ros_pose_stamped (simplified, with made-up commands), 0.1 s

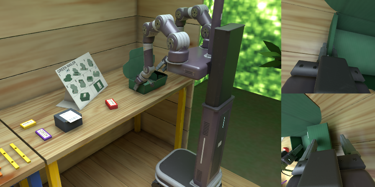R 459 -181 103, 56 31 -77, -2 -92 -39, 79. L 460 105 28, 54 0 -84, 0 -100 0, 13. Base. Camera -703 1339 826, 60 -66 -45, -74 -67 1
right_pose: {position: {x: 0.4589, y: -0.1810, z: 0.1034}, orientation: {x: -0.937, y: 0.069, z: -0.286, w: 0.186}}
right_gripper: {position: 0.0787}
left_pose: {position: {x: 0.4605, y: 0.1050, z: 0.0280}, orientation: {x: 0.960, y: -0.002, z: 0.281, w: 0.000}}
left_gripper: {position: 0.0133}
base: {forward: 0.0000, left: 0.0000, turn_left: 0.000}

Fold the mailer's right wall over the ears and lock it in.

right_pose: {position: {x: 0.4593, y: -0.1553, z: 0.0958}, orientation: {x: -0.937, y: 0.067, z: -0.287, w: 0.189}}
right_gripper: {position: 0.0875}
left_pose: {position: {x: 0.4623, y: 0.1053, z: 0.0260}, orientation: {x: 0.956, y: -0.004, z: 0.293, w: 0.001}}
left_gripper: {position: 0.0043}
base: {forward: 0.0000, left: 0.0001, turn_left: 0.000}
